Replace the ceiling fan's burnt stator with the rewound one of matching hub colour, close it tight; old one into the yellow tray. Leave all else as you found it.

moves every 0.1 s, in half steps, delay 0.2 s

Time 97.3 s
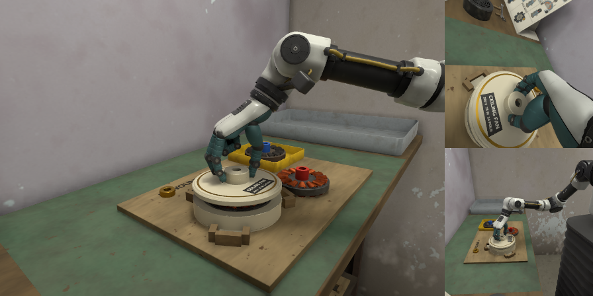C518 R506555376500600500401500485040t514519624i524574625m506574626r490543556l478542551e600515346

R500504497
hold
hold
R499500499t502518496i498490498m500491497
Rt501500500i500500501m500499500
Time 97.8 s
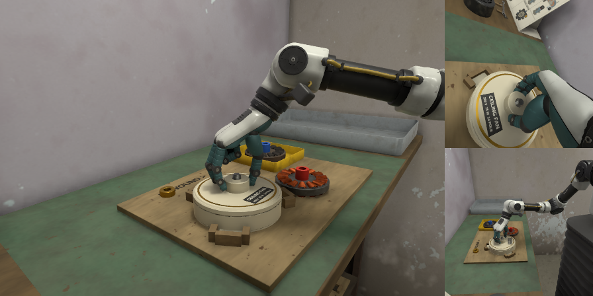C518 R506558376500600500401500485040t514519624i524574625m506574626r490543556l478542551e599516344

R500498497t500498500i500502500m500502500
Rt500496500i500504500m500504500
Rt500491500i500510500m500510500r500499502l500499501
Rt501491500i499509500m500510500r501497503l501498505
Rt501495500i499504500m500509500r500498506l500499503
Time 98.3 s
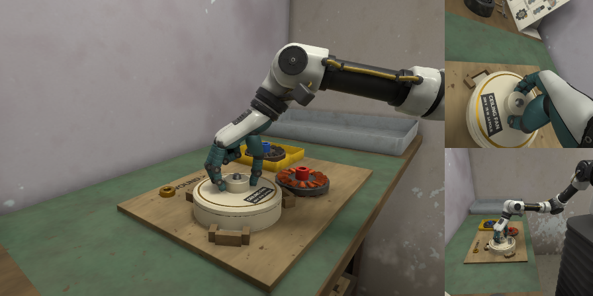C518 R506558376500600500401500485050t514514624i524579626m506578625r490542556l478542551e599516344

R499498499t501500500m500506499r500499504l501498505
Rl501499504
R499496499m500501500r500500502
Rt500501500i500499500m500496501r500500502l501499502
Rr500500502l500500502
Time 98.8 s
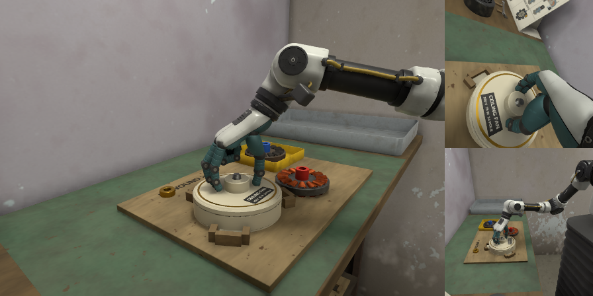C518 R506558376500600500401500485060t515510624i524583626m506588625r490540563l479539558e599516344

Rm500496500r500500502
Rr500500502
Rr500500502
R499494499t500498500i500502500m500502500
R499476499
R497458500500502500500
R486448505500506500500
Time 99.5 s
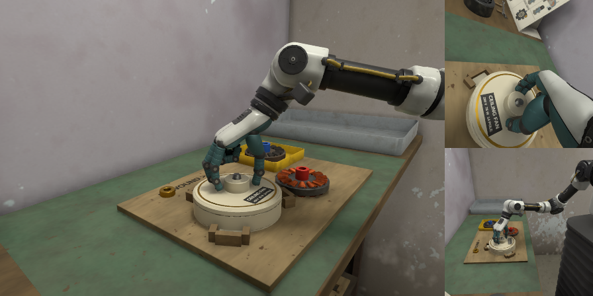C518 R506556376500600500401500485060t515509624i524584626m506585625r490540566l478539560e599515345

R470450514500508500500
R441460530500512500500
R414474543500516500500
R393486552500520500500
R388498556501520499500
